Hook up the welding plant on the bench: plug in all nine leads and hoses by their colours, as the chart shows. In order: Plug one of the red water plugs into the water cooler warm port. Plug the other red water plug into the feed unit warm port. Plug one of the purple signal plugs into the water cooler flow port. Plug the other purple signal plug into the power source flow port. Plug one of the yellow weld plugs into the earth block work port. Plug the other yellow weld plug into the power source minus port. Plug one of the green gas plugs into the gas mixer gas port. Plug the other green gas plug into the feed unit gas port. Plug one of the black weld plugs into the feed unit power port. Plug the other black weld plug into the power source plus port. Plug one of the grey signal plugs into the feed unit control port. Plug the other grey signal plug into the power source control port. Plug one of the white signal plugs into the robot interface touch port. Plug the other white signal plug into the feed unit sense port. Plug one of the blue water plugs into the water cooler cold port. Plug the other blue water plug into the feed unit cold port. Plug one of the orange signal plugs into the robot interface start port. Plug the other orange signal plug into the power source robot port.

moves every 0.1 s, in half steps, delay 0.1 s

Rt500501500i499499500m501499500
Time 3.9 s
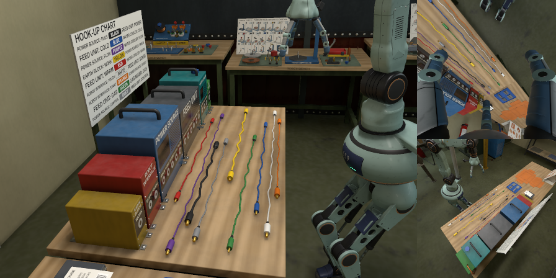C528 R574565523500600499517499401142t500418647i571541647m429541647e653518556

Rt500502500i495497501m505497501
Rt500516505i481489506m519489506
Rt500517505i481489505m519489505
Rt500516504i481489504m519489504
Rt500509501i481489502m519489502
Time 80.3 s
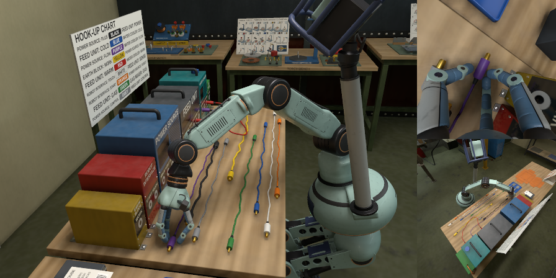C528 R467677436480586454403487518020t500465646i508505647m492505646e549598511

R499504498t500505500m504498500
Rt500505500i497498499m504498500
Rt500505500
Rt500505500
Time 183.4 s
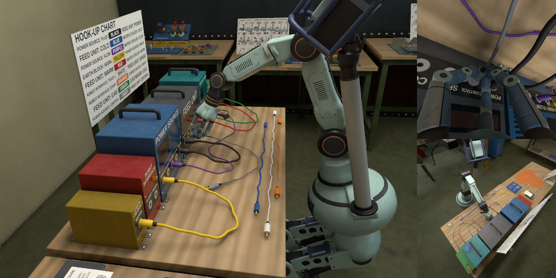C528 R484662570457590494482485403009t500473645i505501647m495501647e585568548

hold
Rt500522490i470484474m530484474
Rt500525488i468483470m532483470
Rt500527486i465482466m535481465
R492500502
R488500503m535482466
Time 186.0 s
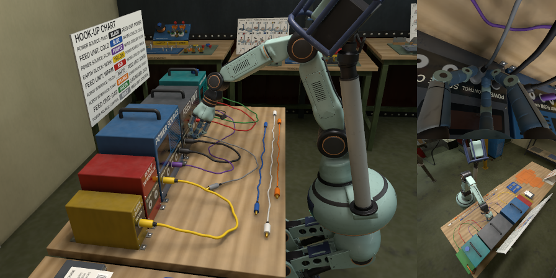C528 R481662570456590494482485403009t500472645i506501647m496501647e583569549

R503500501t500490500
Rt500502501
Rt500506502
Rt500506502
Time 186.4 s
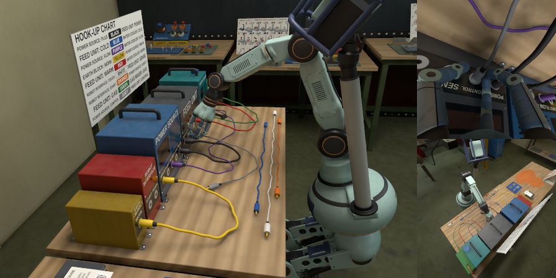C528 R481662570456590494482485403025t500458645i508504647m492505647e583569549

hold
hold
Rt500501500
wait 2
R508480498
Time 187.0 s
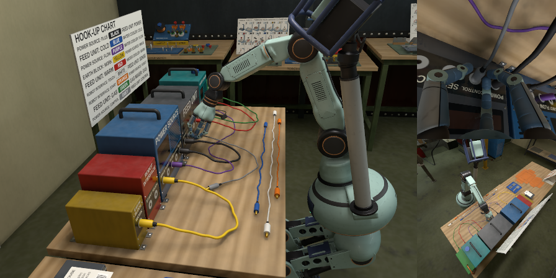C528 R481662570456590494482485403021t500464647i508504647m492505647e583569549

R520458495
R542442489502502499500
R558440484501506497500
R555450472496516493500
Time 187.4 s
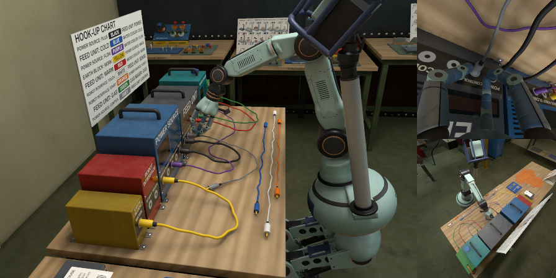C528 R488653569457590495480485403021t500464646i508504647m492505647e594565545

R544468460494528490500
R530480457495534487500
R526484457492536486500
R526486457490536487500
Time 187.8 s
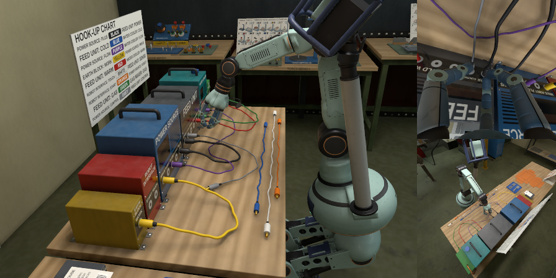C528 R497646561463593500459484410021t500464646i508504647m492505647e603563543

R527486459490536487500
R525486460491534489500
R523486461489534490500
R525486460489536490500
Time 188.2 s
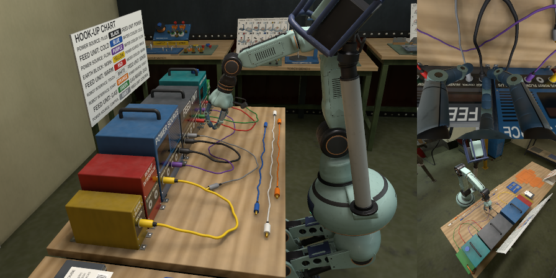C528 R504643552472596503435483426021t500464646i508504647m492505647e606563544

R525488460488534491500
R522490462486534492500
R520492463486536492500
R517494462487536494500
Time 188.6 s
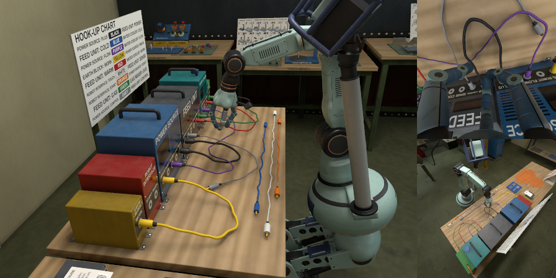C528 R509640543479598501417482448021t500464646i508504647m492505647e608563545

R514496464487534494500
R512498465485534495500
R510500466484534496500
R507502468485534497500
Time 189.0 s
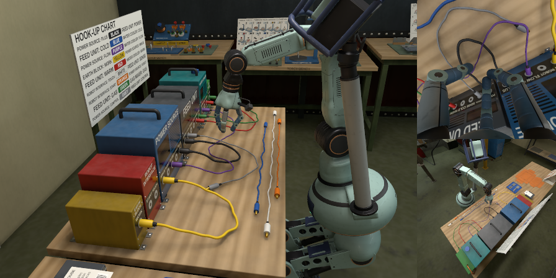C528 R512640536482598497406482470021t500464646i508504647m492505647e608563545

R504504467486534499500
R501506467486534499500
R501508469486534499500
R496510470484534500500
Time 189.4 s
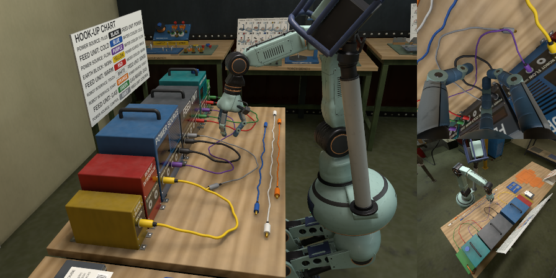C528 R513640528482598491402482498021t500464646i508504647m492505647e609563546

R493512469485534502500
R492514470486534504500
R490516471486534504500
R487518470484534505500
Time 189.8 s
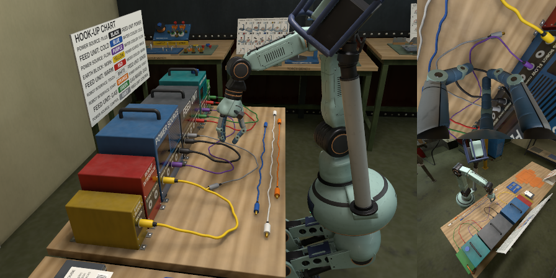C528 R512643521477596485406482530021t500464646i508504647m492505647e608563547

R484520470485534506500
R483520471488534507500
R484522470488534507500
R483522468486534508500
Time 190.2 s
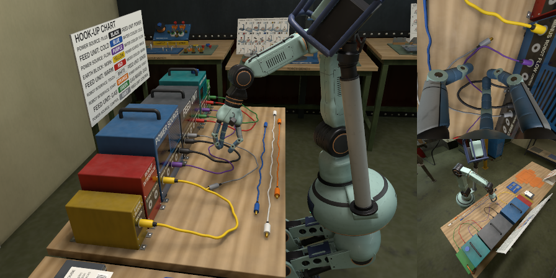C528 R508647515470594483416483552021t500464646i508504647m492505647e607563547

R484520470487534510500
R484520470488534512500
R484524470490534511500
R484530470490534511500
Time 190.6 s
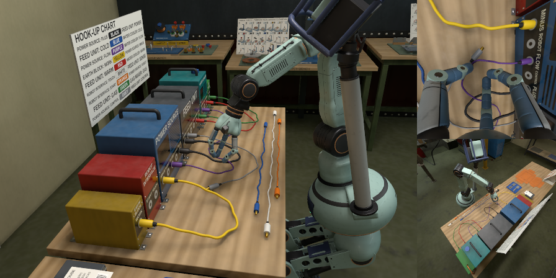C528 R504653507458589484437484576021t500464646i508504647m492505647e604563548

R488538472492528510500
R494542482494516506500
R499540494498506504500
R500524500
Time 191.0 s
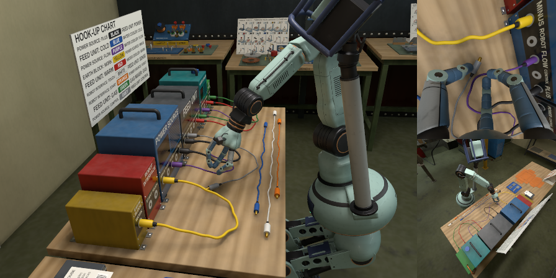C528 R502661503451587488451485586021t500464646i508504647m492505647e599564546

R500508500
hold
hold
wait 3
R500504481498500497500
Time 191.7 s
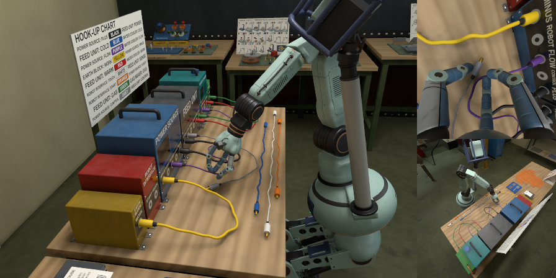C528 R502663503451586488452485586021t500464646i508504647m492505647e598564546

R503510466496502498500
R501524474497502499500
R501538490
R500540500
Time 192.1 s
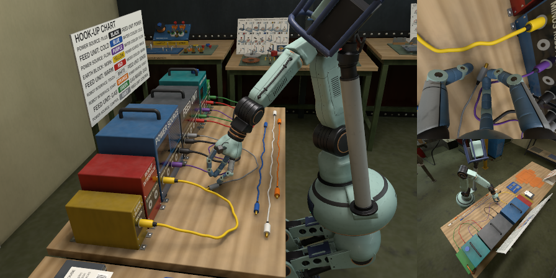C528 R502666498452587487452487587021t500464646i508504647m492505647e595565544

R499534505
R494518513
R490508518
R489508521
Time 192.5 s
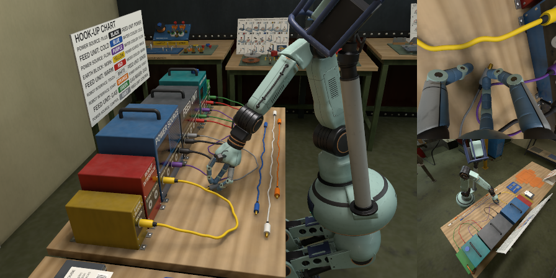C528 R501673500452587487452487587021t500464646i508504647m492505647e591566542

R491514519
R492518514
R497520511
R507516512
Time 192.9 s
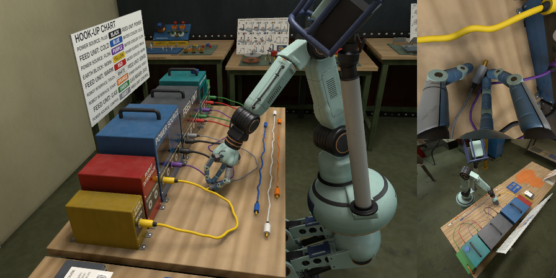C528 R499676503452587487452487587020t500464646i508504647m492505646e589566542

R516512511
R514506508499500498500
hold
Rt500497501
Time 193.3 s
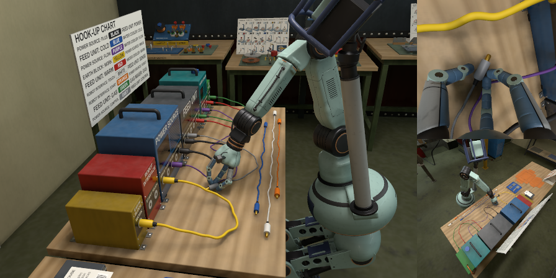C528 R501678505452587486452488587019t500466646i508504647m492505646e590566542

Rt500496502
hold
Rt500495502
Rt500505500i495498500m504497500
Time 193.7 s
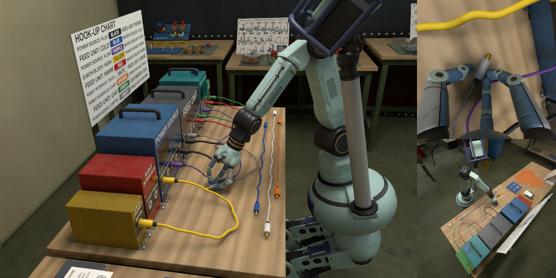C528 R502678505452587486452488587019t500466646i508504647m492505646e590566542

hold
R499504503t500505500i495497500m504497500
Rt500505500i494497499m506497499
R498504504503500501500t500505500i493497499
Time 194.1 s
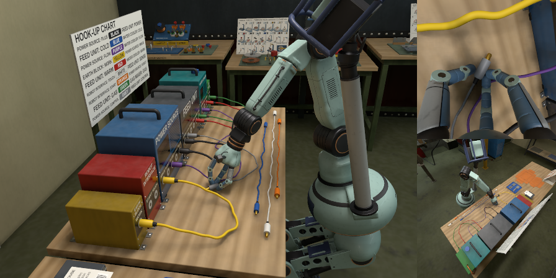C528 R502678505452587486452488587014t500469646i507503648m493503648e590566542

R498504501t500506498i489495494m510495494
Rt500518493i475487481m524487482
Rt500528486i464481466m535481467
Rt500530484i462480462m537480463
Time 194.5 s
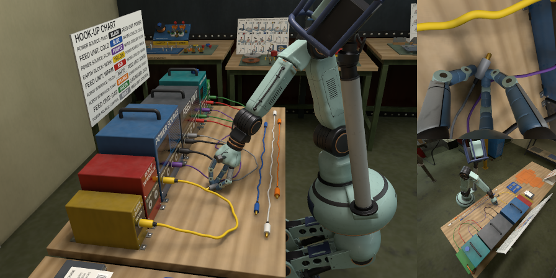C528 R502678505452587486452488587010t500472646i505501648m495501648e590566542

Rt500530485i463480463
Rt500529486m537480464
hold
hold
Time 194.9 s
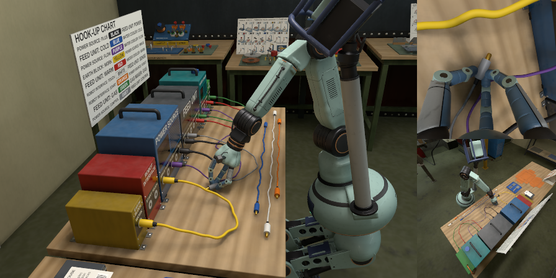C528 R502678505452587486452487587008t500474645i505501648m495501647e590566542

R512496509
R528490516
R536484518t500526488i465481467m534481468
R535476519t500520492i471485476m528485477
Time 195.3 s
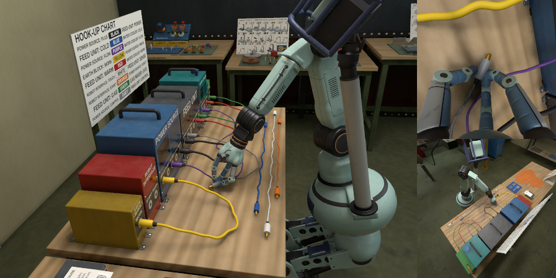C528 R507676508452587486452487587008t500474645i505501648m495501647e596565545

R522454513
R508430505
R496420505500504500500t500524489i468483471m532483472
R486420508500510500500t500527487i465482467m534482468
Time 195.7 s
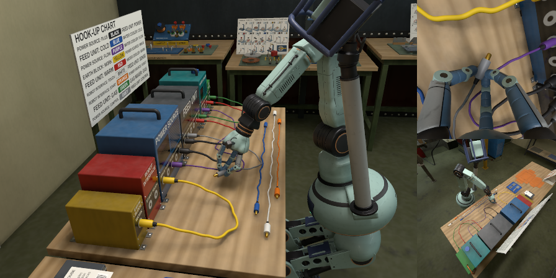C528 R509662510452587487453487588009t500473646i505501648m495501647e607563549

R473436518502522499500t500529485i463480463m537481464
R463454529502532499500
R459470533501536502500
R460480535501536502500t500526487i465482467m534481468
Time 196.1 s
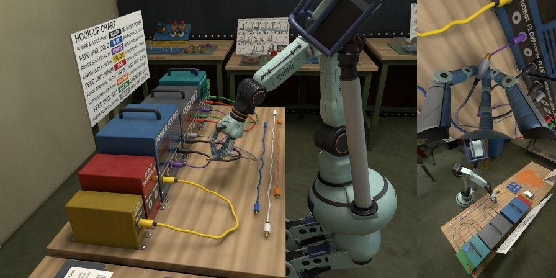C528 R502651516450587498473487595008t500474645i505501648m495502647e607563549

R459494533503536501500t500527486i464481465m535481466
R458506532503536501500t500529486i463480463m536480464
R460518531501536502500
R460528531501534502500t500526488i465482468m534482469
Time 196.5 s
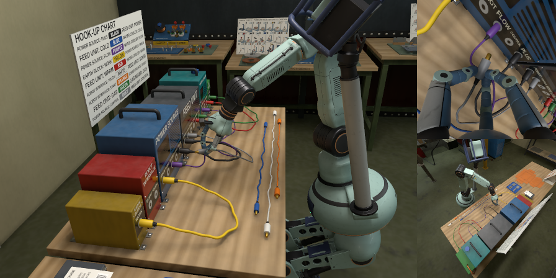C528 R493652523452587512500486599008t500474645i505501648m495502647e598564545

R457538530502530499500t500528486i463480463m536480464
R455542526502524499500t500523489i468483471m532483472
R461538516501514502500t500523490i468483472
R470530508t500526487i465481467m534481468
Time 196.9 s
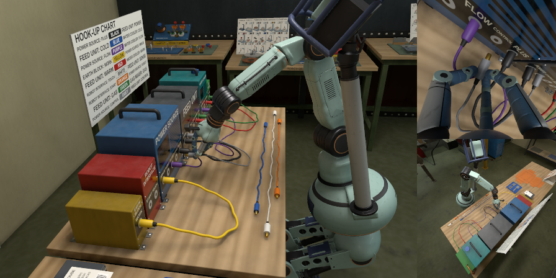C528 R484661529455587521518485597008t500474645i505501648m495502648e586568541

R483516503t500525489i466482469m533482470
Rt500520492i471485476m529485477
hold
R503500501500500500500
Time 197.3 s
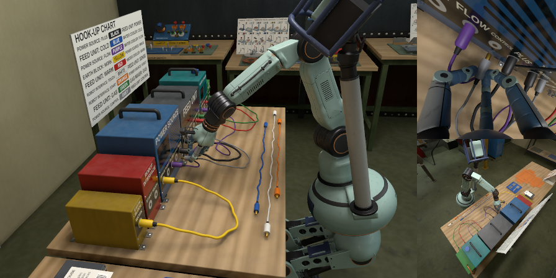C528 R482663529455587521518485597009t500473646i505501648m495502648e583568541

Rt500521491
R500500500
hold
Rm529484476
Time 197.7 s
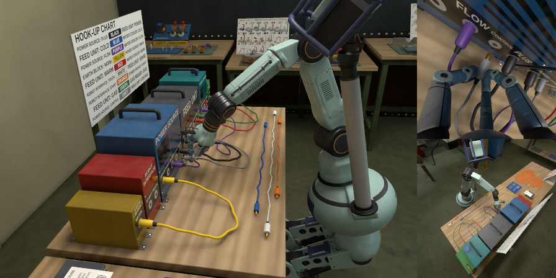C528 R482663529455587521518485597009t500473646i505501648m495502648e583568541

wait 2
R488500503501500502500
R475500505500500504500
R475500505
R481500504501498502500
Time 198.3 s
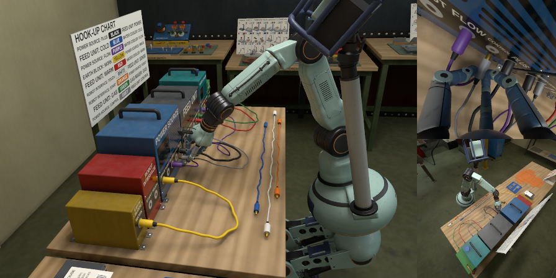C528 R478663530453586521518486597009t500473646i505501648m495502648e581569540

R488500503
R489500502
R494500501
Rt500524489i468483472m532483472
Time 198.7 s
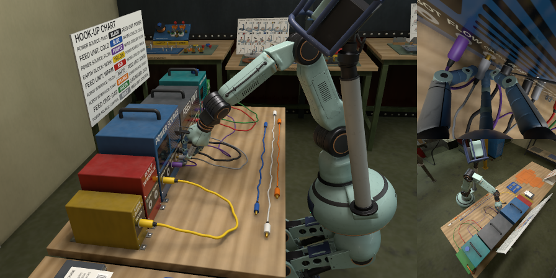C528 R476663531453585521517485597009t500473646i505501648m495502648e580570540

Rt500526487i465481467m535481467
Rt500529485i463480463m537480463
hold
R492500502
R488500503
R483500503
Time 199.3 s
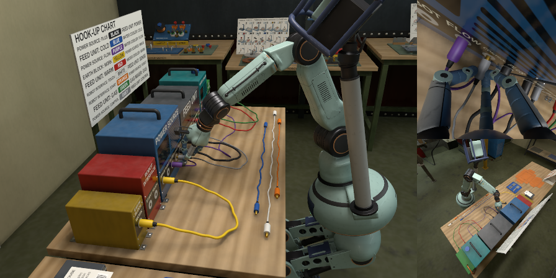C528 R475663531453585521517485597008t500474645i504501648m495502648e579570540

R483502503
R481500504
R478500506
R481502504
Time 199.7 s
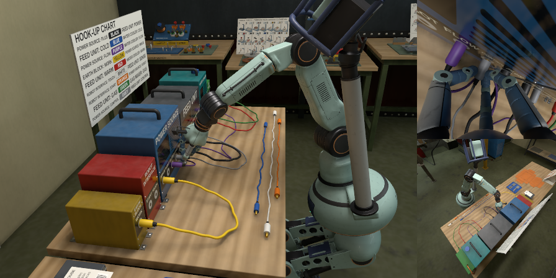C528 R473663531453586521517485597008t500474645i503501647m494501648e577571540

hold
hold
hold
hold
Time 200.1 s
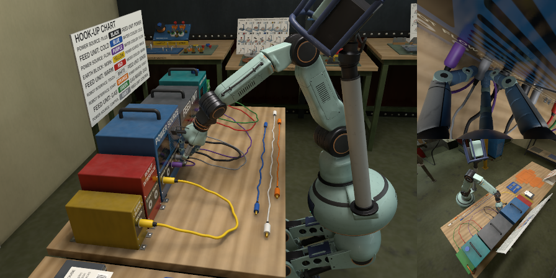C528 R473663531453586521517485597008t500474645i503501647m494501648e577571540

hold
R498502501
R506502499
R506502499
Rt500526487i466481467m535481467
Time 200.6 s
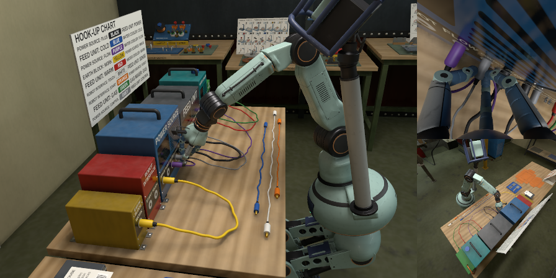C528 R474663531453585521517485597008t500474645i504501648m495502648e578570540

R504500500t500527487i465481466m536481466
Rt500528485i463480463m537480463
hold
Rt500528486
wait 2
Rt500491499i494498494m506498494
Rt500484499i506505500m496504499
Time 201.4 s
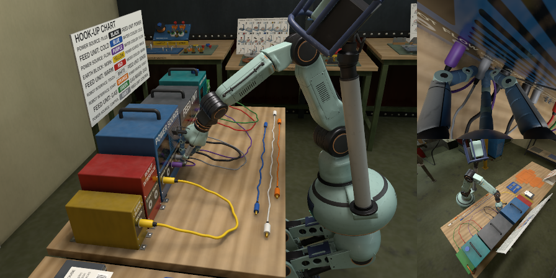C528 R474663531452585521517485597008t500474645i504501648m495502648e578570540

Rt500484499i505504500m497504499
Rt500487500i502503500
Rt500500501
Rt500506501
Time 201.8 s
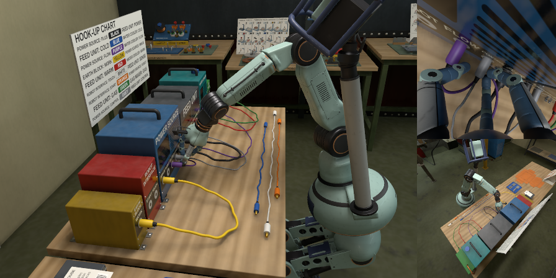C528 R474663531453585521517485597025t500457645i509505647m492504646e578570540

Rt500508501
Rt500505501m499500500
hold
hold
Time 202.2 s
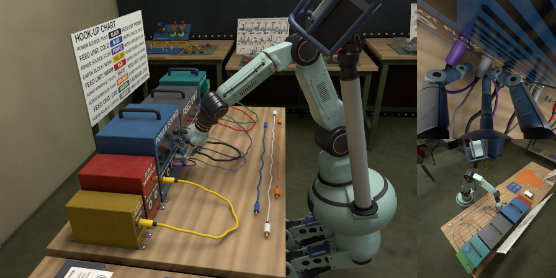C528 R474663531453585521517485597020t500464646i508504647m492504646e578570540

hold
R509480499
R521458499
R542446492
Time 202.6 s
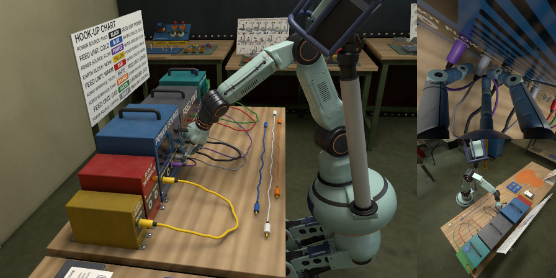C528 R476658531452585521517485597020t500464646i508504647m491505646e582569541

R558444480500496500500
R563456461500484500500
R557474443499472498500
R552488434501464497500
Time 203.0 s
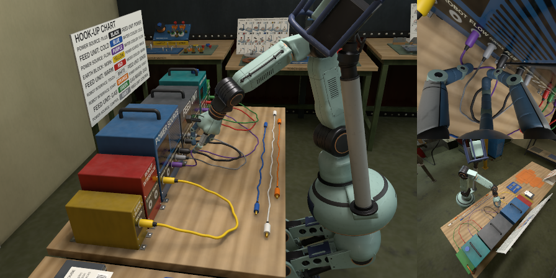C528 R489649523450585516506485599020t500465646i508504647m491505646e595565544

R546494433501462497500
R545496434499462498500
R544498432499462498500
R544500432499462498500
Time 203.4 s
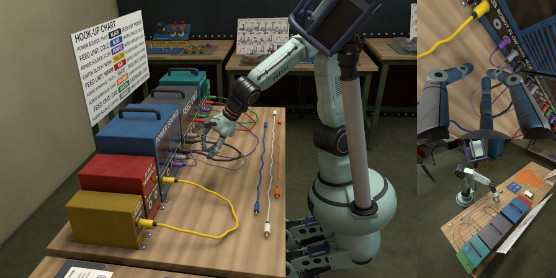C528 R499647508448585502478484596020t500465646i508504647m491505646e602564548

R543502431499462498500
R544502432499462498500
R544506430499460498500
R544510430499460498500
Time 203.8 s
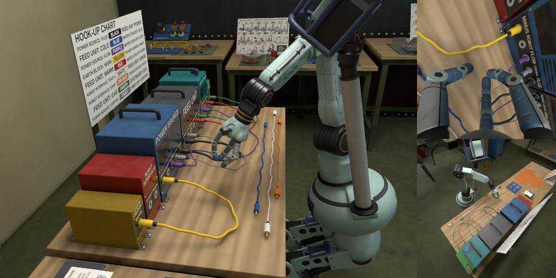C528 R508648495450586489455484588020t500465646i508504647m491505646e604564550

R543512431499462498500
R543514431499462498500
R543516431499462498500
R544520430499460498500
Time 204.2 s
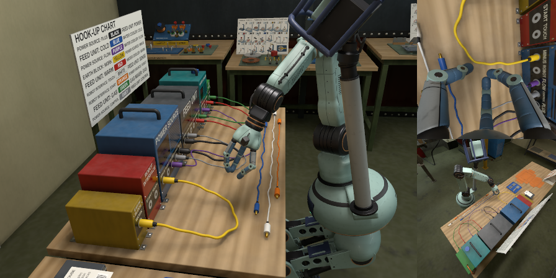C528 R518650480455586476432484572020t500465646i508504647m491505646e604564551

R545522427499460498500
R543524428499462498500
R543526428499462498500
R543526428500462500500
